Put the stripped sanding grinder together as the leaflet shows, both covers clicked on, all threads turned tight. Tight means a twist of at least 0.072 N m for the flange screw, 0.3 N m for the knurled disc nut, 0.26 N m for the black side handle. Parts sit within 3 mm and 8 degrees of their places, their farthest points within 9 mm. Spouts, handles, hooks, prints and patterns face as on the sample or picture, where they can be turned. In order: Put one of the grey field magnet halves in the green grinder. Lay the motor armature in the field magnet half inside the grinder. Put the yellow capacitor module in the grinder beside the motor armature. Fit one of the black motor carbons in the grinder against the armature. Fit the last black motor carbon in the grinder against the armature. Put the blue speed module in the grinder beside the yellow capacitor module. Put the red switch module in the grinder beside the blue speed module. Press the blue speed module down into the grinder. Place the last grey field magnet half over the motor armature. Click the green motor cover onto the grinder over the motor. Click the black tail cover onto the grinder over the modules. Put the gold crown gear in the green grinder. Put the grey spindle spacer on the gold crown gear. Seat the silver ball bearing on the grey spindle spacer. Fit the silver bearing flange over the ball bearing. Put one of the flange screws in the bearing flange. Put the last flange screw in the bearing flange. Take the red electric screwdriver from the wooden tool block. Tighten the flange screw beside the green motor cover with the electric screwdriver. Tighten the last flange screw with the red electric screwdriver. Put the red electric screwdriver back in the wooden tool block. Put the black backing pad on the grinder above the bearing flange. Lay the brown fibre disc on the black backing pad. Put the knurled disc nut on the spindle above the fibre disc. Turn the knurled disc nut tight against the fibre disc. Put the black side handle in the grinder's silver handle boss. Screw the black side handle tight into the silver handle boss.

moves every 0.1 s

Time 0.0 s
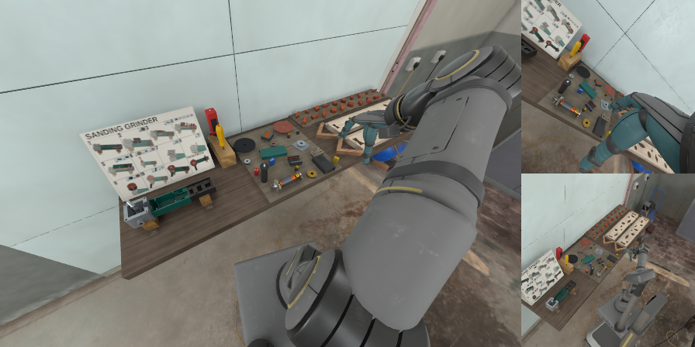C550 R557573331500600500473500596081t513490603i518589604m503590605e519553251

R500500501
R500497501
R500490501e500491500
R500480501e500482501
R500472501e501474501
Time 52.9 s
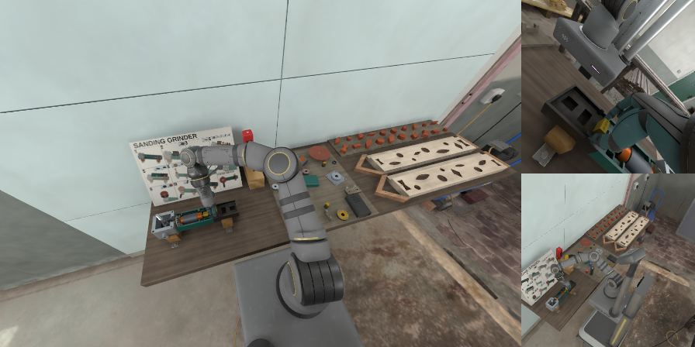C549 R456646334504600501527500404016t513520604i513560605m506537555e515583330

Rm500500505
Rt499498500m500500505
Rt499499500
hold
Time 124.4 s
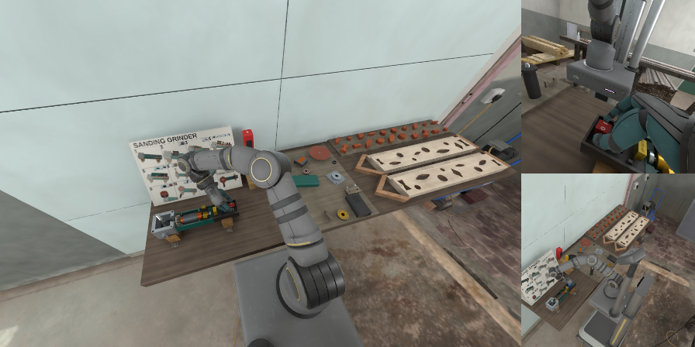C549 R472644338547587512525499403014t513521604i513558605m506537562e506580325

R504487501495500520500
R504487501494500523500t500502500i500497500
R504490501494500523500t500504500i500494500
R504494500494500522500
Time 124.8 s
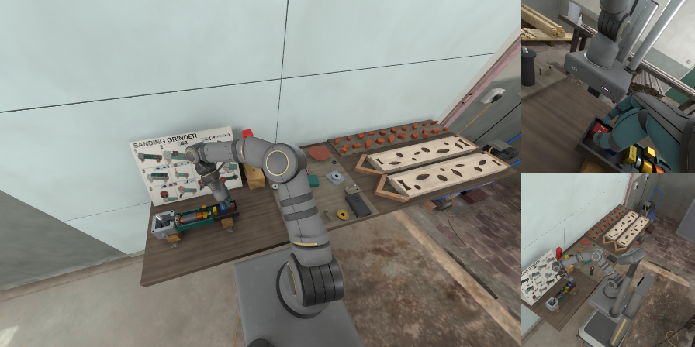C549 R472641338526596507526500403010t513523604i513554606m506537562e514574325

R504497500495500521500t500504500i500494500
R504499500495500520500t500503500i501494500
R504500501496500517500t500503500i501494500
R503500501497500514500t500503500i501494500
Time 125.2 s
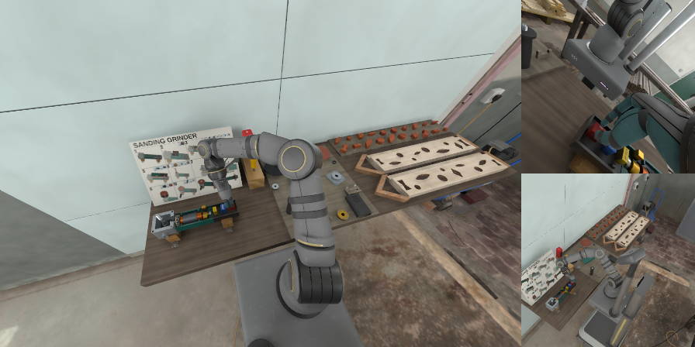C549 R472641338507600502526500403003t513527604i514548606m506537562e523571324

R502499501498500510500t500504500i501494499
R501500500t500504500i501495499
R501503500t499504500
R501507500t500504500
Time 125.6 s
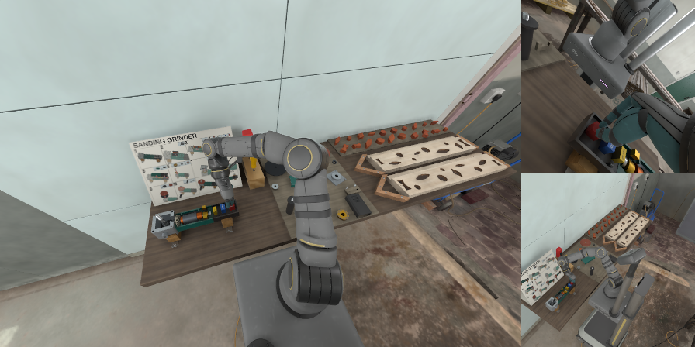C549 R472641338500600501526501403000t513531604i515543605m506537562e526570324

R501508500t500504500
R501507500t500505500
R501507501t500505500
R501507501t500505498i500497499
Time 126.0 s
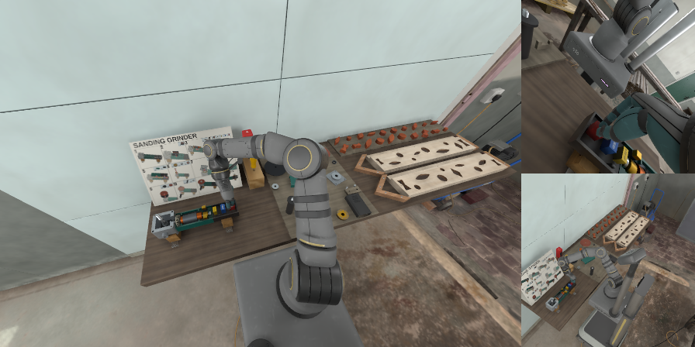C549 R472642338499600501526501403000t513533605i515542605m506537562e526571325

Rt501510496i501492497m500500498
R501507501t502514494i502489495m500500497
hold
Rt501515495m500500497
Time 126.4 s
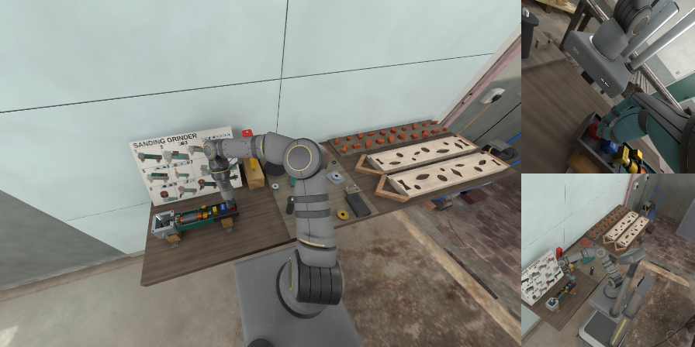C549 R472643338499600501526501403000t512533605i518538604m506537559e526571325

hold
Ri498493497m500500497
R501504501
R500498500m500500497
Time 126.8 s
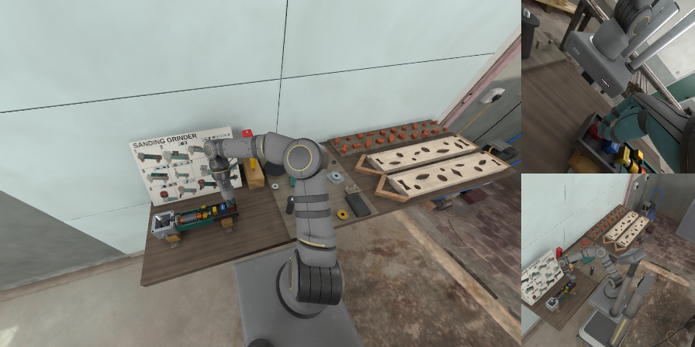C549 R472643338500600501526501403000t510533605i517537604m506537556e526571325

R498493499
R490492497499500500500m500500498
R481492494t503511496i499493497m500501498
R477496493t504511496i500491496
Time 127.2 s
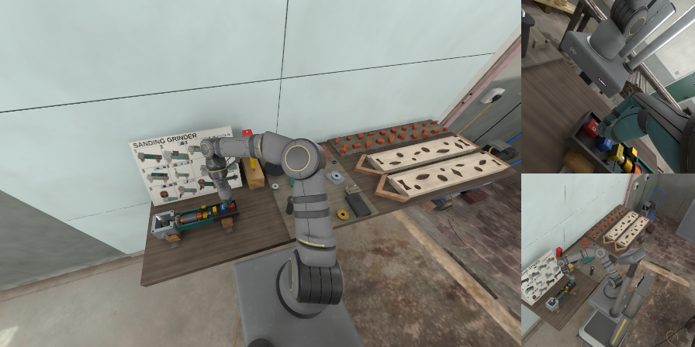C549 R471645334500600500526500404000t510534604i515540605m506538553e527574322

R477499494t504512496
R484503496i502489495
R492507498
R497508499
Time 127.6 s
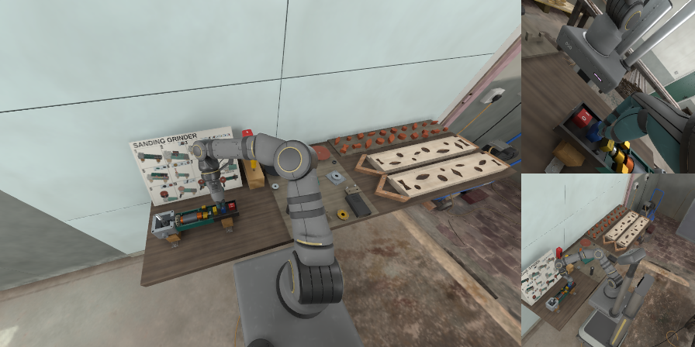C549 R464641336500600500526500403000t509535604i515539604m506538553e521573325

R500508500t504509497i501494497m500500499
R500508499t504503499i501500500m500499500
R501508500t504508497i501496498m500499502
Rt505512495i502491496
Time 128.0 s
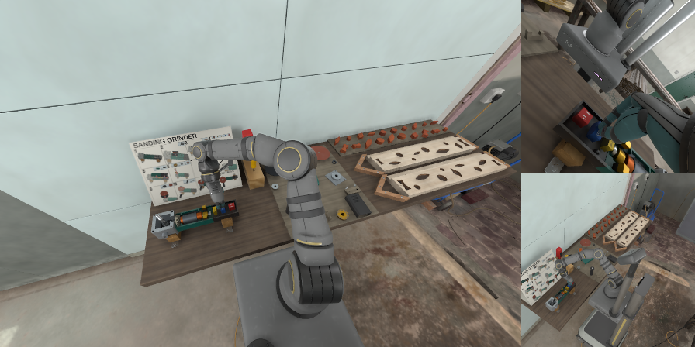C549 R464642335499600500526500403000t509535604i515541605m506537554e520573326

Rt505512496i501490496m500500501
Rm500501499
hold
hold
Rt505504500i499498500m500500501
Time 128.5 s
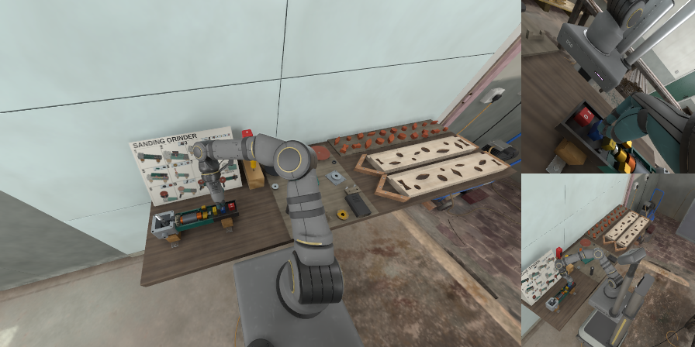C549 R464643336499600501525501403000t508538603i516537604m506538553e520573326

R500506499t505503500i499500500m500499503
Rt505501501i499501501m500499504
Rt505499501i499504501m500499505
Rm500499505
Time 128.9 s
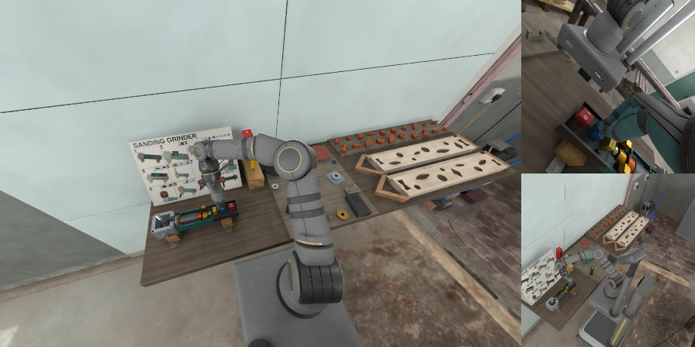C549 R464642336499600500525501403000t507537603i515539604m506537558e520573326

Rt505499501i500504501
R499501499m500500503
R498494500t504499500
R482493500i501504501
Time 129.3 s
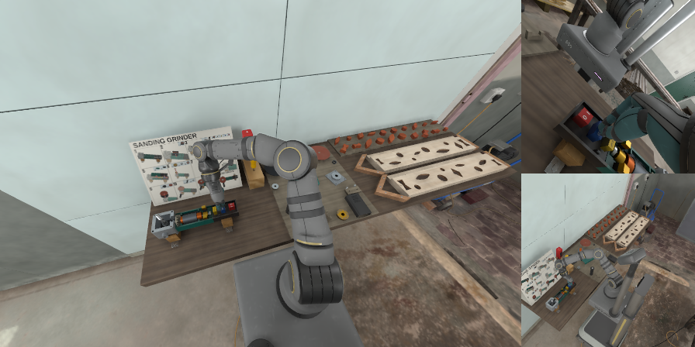C549 R464642335500600500526500403000t507536604i515540604m506536562e521573325

R463493501t504499500
R451496500t504500500i501503501
R450500500t503501500
R463503500
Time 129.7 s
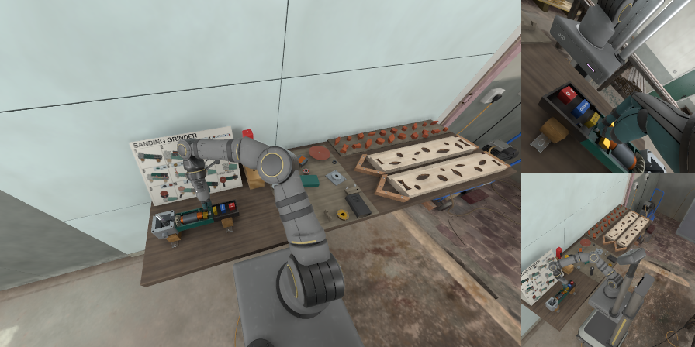C549 R452645333500600500526500404000t508536603i516539604m506537562e513582324

R479506500
R491507500
R498507501m500500499
R500506500t503502500i500501500
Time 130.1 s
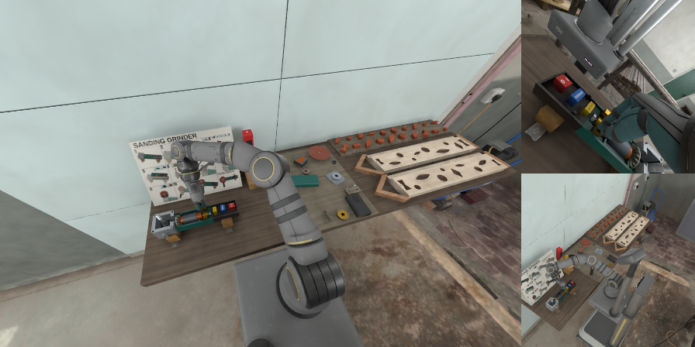C549 R446642336500600500526500403000t508537603i516540605m506537561e506582326

R500506501t504504499i500498499
R501506500m500500499
Rt504503500i499499500
R501506500t504503500i499499500m500500499
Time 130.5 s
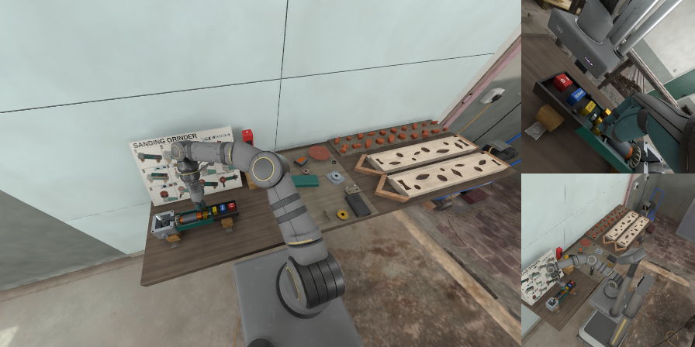C549 R446642336499600500526500403000t508539602i516538604m506537560e506582326

Rm500500499
Rt506500501i499502500
Rt506499502i499503501m500500501
hold
R500503500t505498502i499503501m500500502
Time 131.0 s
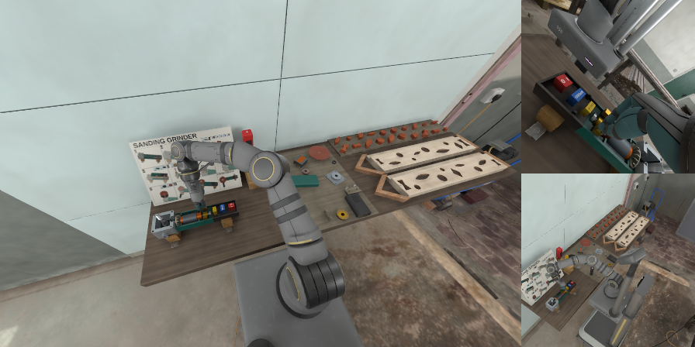C549 R446642336499600500526500403000t507540603i515540604m506537561e505582326

R500499500
R500494500
R501490501
R501489501t506500500i500499500
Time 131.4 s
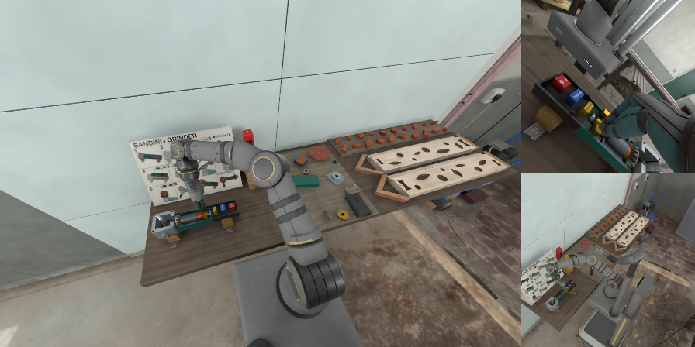C549 R448644333500600500526500404000t507538604i515541605m506537562e508585324

Rt506501500
R501496500
Rt506507498i500495498m500500499
Ri501495498m500500497
